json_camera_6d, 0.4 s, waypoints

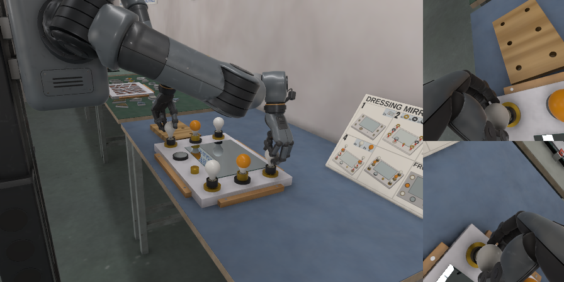R 193 42 1015, -27 73 63, 41 67 -61, 40, tips 16 14 124, 26 71 125, 6 69 125, -13 40 66. L -162 -57 1243, 24 97 7, 71 -12 -69, 40, tips 16 -15 124, 26 -71 125, 6 -70 125, -13 -40 67. Base. Camera 507, 1 -93 -36
{"right": {"position": [0.193, 0.042, 1.015], "rotation": [0.870, -0.096, 0.483, 0.414, 0.674, -0.612], "gripper": 0.040, "thumb": [0.016, 0.014, 0.124], "index": [0.026, 0.071, 0.125], "middle": [0.006, 0.069, 0.125], "ring": [-0.013, 0.040, 0.066]}, "left": {"position": [-0.162, -0.057, 1.243], "rotation": [0.658, -0.219, 0.721, 0.714, -0.125, -0.689], "gripper": 0.040, "thumb": [0.016, -0.015, 0.124], "index": [0.026, -0.071, 0.125], "middle": [0.006, -0.070, 0.125], "ring": [-0.013, -0.040, 0.067]}, "base": [0.000, 0.000, 0.000]}

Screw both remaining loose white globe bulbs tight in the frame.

{"right": {"position": [0.191, 0.042, 1.016], "rotation": [0.995, 0.064, 0.073, 0.006, 0.706, -0.708], "gripper": 0.021, "thumb": [0.018, 0.032, 0.121], "index": [0.025, 0.060, 0.123], "middle": [0.006, 0.062, 0.122], "ring": [-0.013, 0.040, 0.063]}, "left": {"position": [-0.162, -0.056, 1.243], "rotation": [0.658, -0.219, 0.720, 0.713, -0.126, -0.690], "gripper": 0.022, "thumb": [0.018, -0.036, 0.120], "index": [0.025, -0.061, 0.123], "middle": [0.006, -0.061, 0.122], "ring": [-0.013, -0.040, 0.064]}, "base": [0.000, 0.000, 0.000]}
